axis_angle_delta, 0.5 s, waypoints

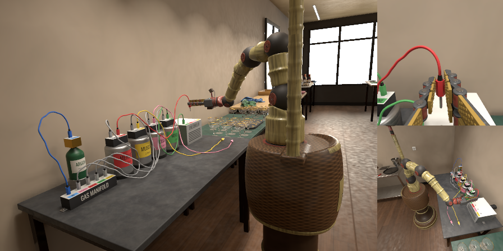R 732 -423 1051, 100 3 -5, 4 -100 3, 16. Base. Camera -141 1105 1265, 50 -84 -21, -87 -50 -6

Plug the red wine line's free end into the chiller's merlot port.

position: 3.2 0.0 -6.2; rotation: 0.35 -0.74 -0.58 4.3; gripper: 0.0
base: 0.0 -0.1 0.0
